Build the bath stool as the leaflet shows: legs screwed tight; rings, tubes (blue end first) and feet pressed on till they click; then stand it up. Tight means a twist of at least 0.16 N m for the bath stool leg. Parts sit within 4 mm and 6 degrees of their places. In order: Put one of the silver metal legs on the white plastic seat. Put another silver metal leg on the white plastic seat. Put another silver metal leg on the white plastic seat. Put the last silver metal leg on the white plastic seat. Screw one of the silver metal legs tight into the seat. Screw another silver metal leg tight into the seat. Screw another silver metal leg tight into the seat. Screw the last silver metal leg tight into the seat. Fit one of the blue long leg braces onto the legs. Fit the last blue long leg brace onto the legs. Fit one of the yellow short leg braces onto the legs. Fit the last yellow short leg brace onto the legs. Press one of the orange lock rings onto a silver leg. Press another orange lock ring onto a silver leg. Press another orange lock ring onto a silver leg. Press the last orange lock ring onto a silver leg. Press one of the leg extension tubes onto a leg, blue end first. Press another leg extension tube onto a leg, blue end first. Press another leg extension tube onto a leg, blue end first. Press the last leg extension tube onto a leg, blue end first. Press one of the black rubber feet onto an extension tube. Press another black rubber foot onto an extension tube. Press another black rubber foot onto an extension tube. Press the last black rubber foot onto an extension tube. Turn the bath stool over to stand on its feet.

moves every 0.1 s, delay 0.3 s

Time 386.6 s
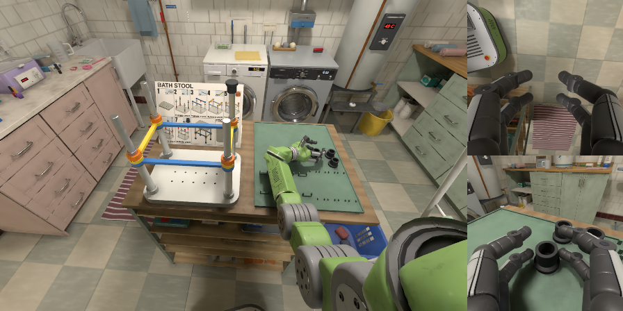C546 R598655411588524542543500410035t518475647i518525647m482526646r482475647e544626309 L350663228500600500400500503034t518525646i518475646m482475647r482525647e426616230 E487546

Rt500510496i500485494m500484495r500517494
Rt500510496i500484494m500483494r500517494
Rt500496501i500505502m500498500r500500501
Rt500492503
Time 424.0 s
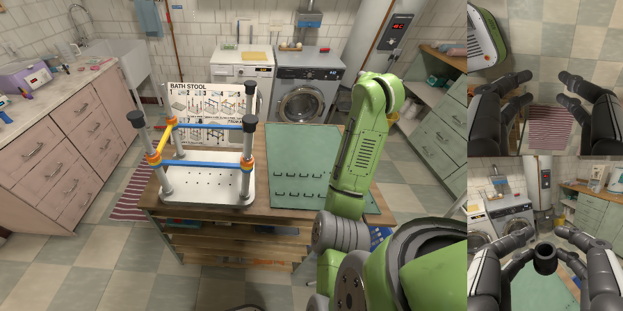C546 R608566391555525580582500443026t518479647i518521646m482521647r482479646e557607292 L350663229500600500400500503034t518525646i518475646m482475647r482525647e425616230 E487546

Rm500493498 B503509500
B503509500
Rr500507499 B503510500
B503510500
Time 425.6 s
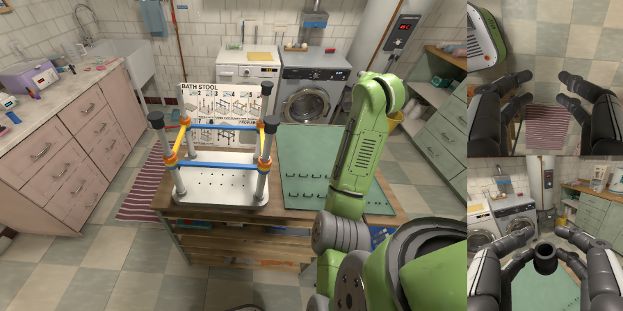C546 R608566391555525580582500443026t518479647i518521646m482521647r482479647e558607292 L350663228500600500400500503034t518525646i518475646m482475647r482525647e426616230 E487546

B502506500
B503508500
B503509500
Rm500493497 B503509500
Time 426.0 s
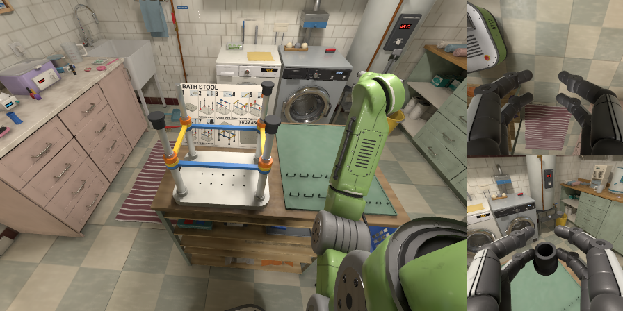C546 R608566391555525580582500443026t518479647i518521646m482521647r482479646e557607292 L350663229500600500400500502034t518525646i518475646m482475647r482525647e425616230 E487546

B503510500
B503510500
Rm500493498 B503509500
B503509501
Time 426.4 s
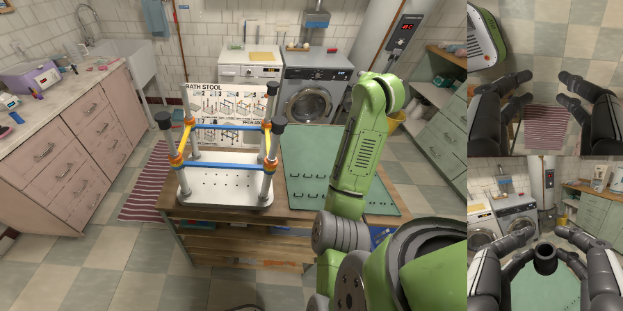C546 R608566391555525580582500443026t518479647i518521646m482521646r482479646e557607291 L350663228500600500400500503034t518525646i518475646m482475647r482525647e425616230 E487546

Rr500507499 B503509501
B503508500
Rm500493499 B502506500
B502505500
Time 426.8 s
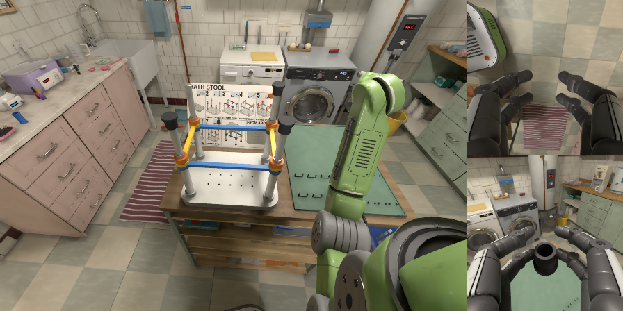C546 R608566391555525580582500443026t518479647i518521646m482521646r482479646e557607292 L350663228500600500400500503034t518525646i518475646m482475647r482525647e425616230 E487546

B501504500
B501503500
Rr500507498
B500501500
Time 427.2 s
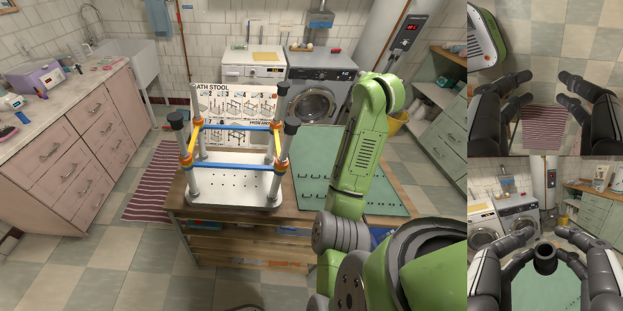C546 R608566391555525580582500443026t518479647i518521646m482521647r482479647e558607291 L350663228500600500400500503034t518525646i518475646m482475647r482525647e426616230 E487546

B500502500
B501504500
B502505500
Rr500507497 B503506500
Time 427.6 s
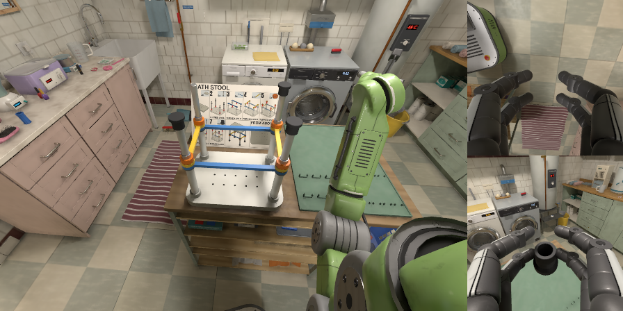C546 R608566391555525580582500443026t518479647i518521646m482521647r482479647e557607291 L350663228500600500400500503034t518525646i518475646m482475647r482525647e425616230 E487546

B503507500
B503509500
B503509500
B503510500
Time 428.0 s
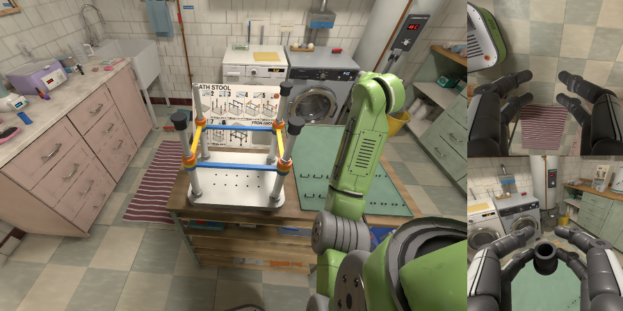C546 R608566391555525580582500443026t518479647i518521646m482521647r482479647e557607292 L350663229500600500400500503034t518525646i518475646m482475647r482525647e425616230 E487546

B503510500
B503510500
B503509500
Rr500506499 B503508500
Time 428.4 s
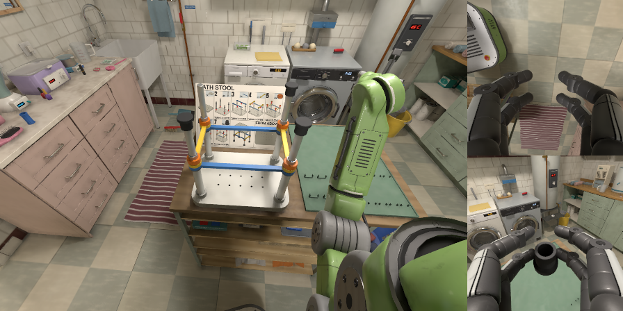C546 R608566391555525580582500443026t518479647i518521646m482521647r482479646e557607291 L350663228500600500400500503034t518525646i518475646m482475647r482525647e426616230 E487546

B503507500
Rm500493498 B502507500
B501506500
B501504500
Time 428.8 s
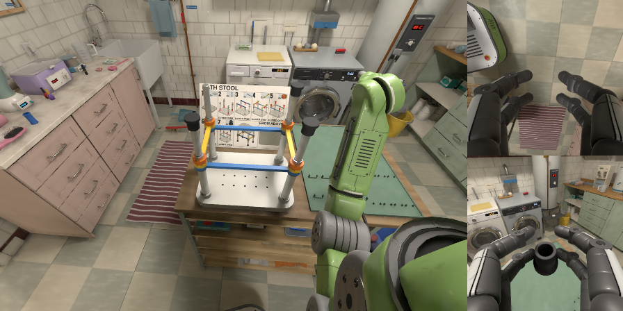C546 R608566391555525580582500443026t518479647i518521646m482521647r482479646e558607291 L350663229500600500400500503034t518525646i518475646m482475647r482525647e426616230 E487546

hold
B501501500
Rr500507498 B501502500
B501504500
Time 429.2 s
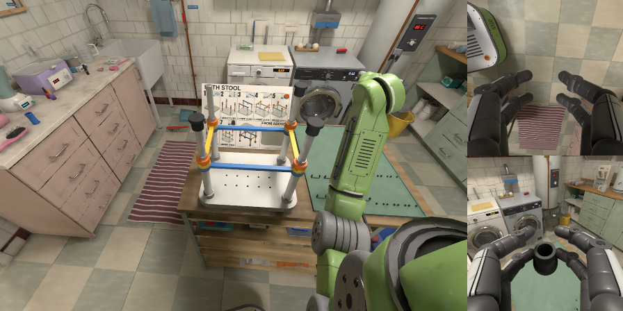C546 R608566391555525580582500443026t518479647i518521646m482521647r482478647e558607291 L350663228500600500400500503034t518525646i518475646m482475647r482525647e426616230 E487546

B502506500
B503508500
B503508500
B502506500
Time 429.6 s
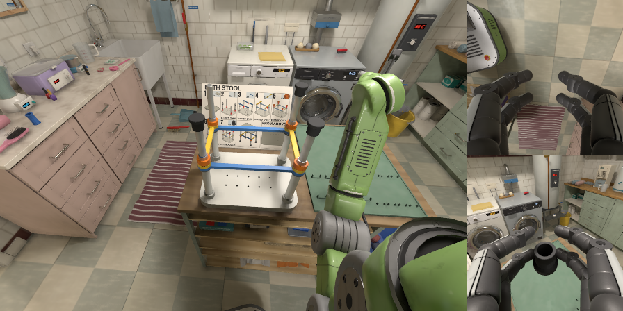C546 R608566391555525580582500443026t518479647i518521646m482521647r482479647e557607291 L350663228500600500400500502034t518525646i518475646m482475647r482525647e425616230 E487546

hold
hold
Rr500508498
hold
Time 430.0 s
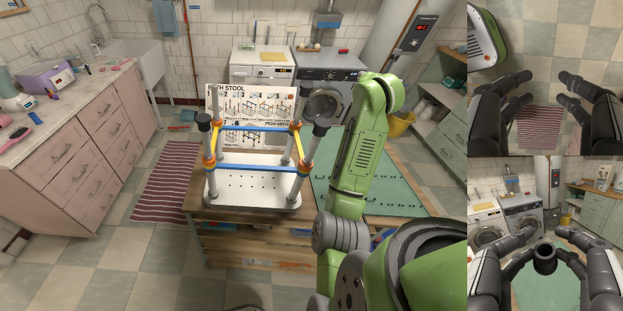C546 R608566391555524580582500443026t518479647i518521646m482521647r482479647e558607291 L351663229500600500400500503034t518525646i518475646m482475647r482525647e426616230 E487546

Rm500494498
hold
hold
hold
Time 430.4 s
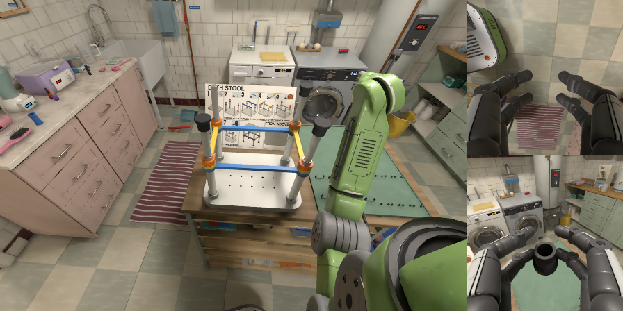C546 R608566391555525580582500443026t518479647i518521646m482521647r482479647e557607292 L350663228500600500400500502034t518525646i518475646m482475647r482525647e425616230 E487546

hold
R499498499499500499500
R490490503495499494500
R480482508490497488500
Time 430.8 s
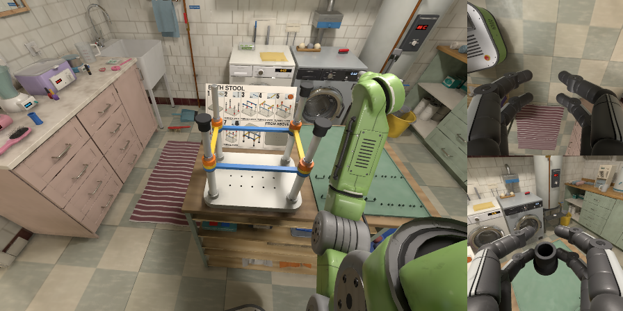C546 R608566391555525580582500443026t518479647i518521646m482521647r482479647e558607291 L350663228500600500400500503034t518525646i518475646m482475647r482525647e426616230 E487546

R473479510487497485500r500507498
R470479509486497484500
R470482508486496484500
R469485507487496484500
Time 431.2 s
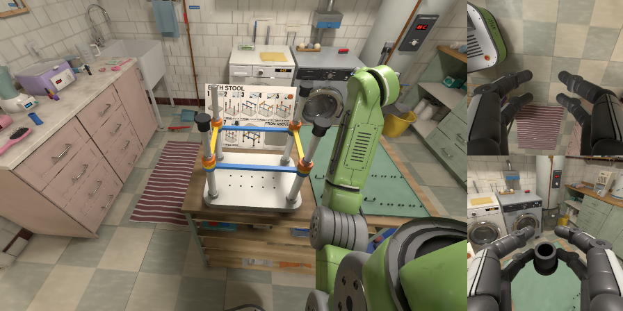C546 R604562393556526579583488445026t518479647i518521646m482521647r482479647e556604295 L350663229500600500400500502034t518525646i518475646m482475647r482525647e425616230 E487546

R461488506484495480500
R452490506480494476500
R445493504478493472500
R440496501477493469500
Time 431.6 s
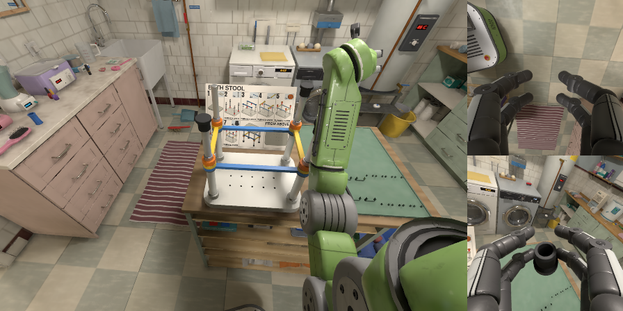C546 R591554397559528576578457455026t518479647i518521646m482521647r482479647e549597301 L350663228500600500400500503034t518525646i518475646m482475647r482525647e426616230 E487546

R439498497477492468500
R439498494477492468500m500493498
R441499492477493468500
R441499491478493467500
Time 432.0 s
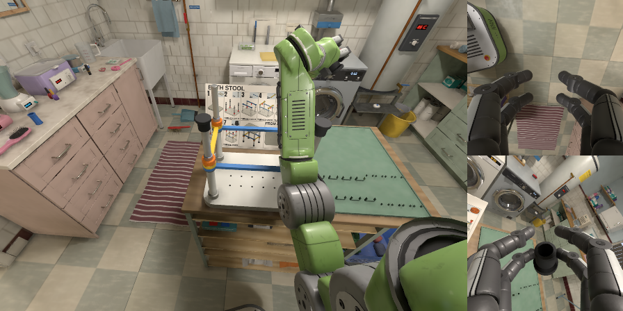C546 R567552399563527573555418483026t518479647i518521646m482521647r482479647e536593304 L350663228500600500400500503034t518525646i518475646m482475647r482525647e426616230 E487546

R441500492479493466500
R441500492479493466500
R441501493480494465500r500506498
R441502495481494464500
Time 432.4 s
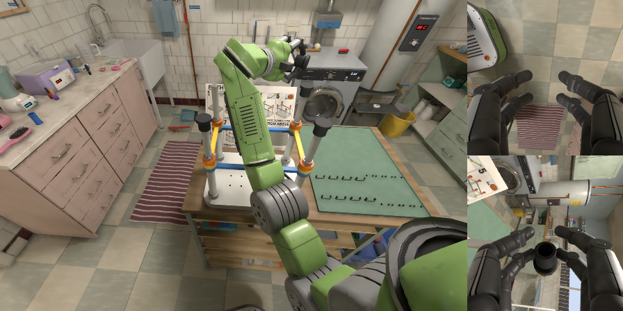C546 R540551396567520572509402519026t518479647i518521646m482521647r482479647e522592301 L350663228500600500400500503034t518525646i518475646m482475647r482525647e426616230 E487546

R442505500482495462500
R445507505483496461500e480494496 Le500501500
R450512511485497461500
R458516516487497462500
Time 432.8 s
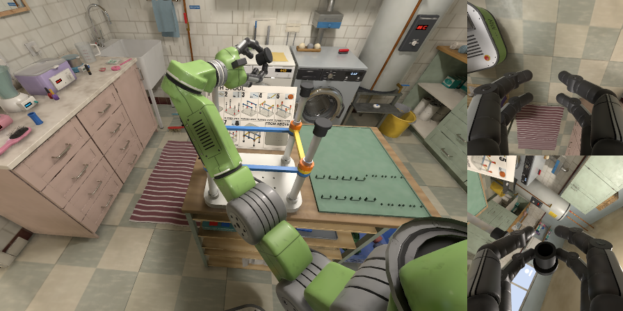C546 R510551394567504574451427548026t518479647i518521646m482521646r482479647e508591297 L350663228500600500400500503034t518525646i518475646m482475647r482525647e426616230 E487546

R470520518489498467500
R481522515492499473500
R492526510496499483500
R498529504498499492500
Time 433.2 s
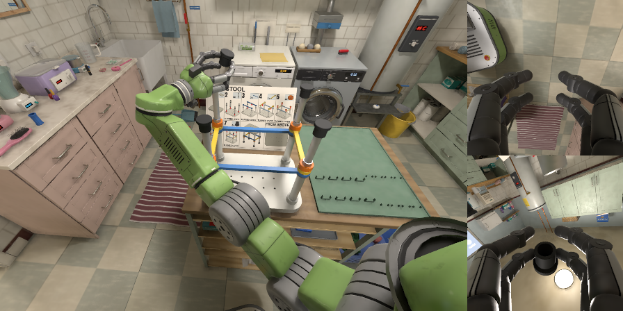C546 R491556398562486577423472557026t518479647i518521646m482521646r482479647e503591298 L351664228500600500400500502034t518525646i518475646m482475647r482525647e426617230 E487546

R501526501500499497500r500507498
R501522500
R502511499
hold
